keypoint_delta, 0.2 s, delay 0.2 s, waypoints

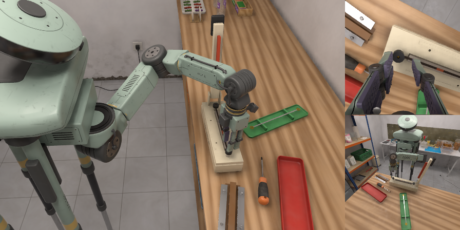R 184 765 692, 0 100 1, -44 -1 90, 32. Base. Camera 889, -1 68 73, 100 1 0

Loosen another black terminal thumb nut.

R500511493493499495510500501 B500500500
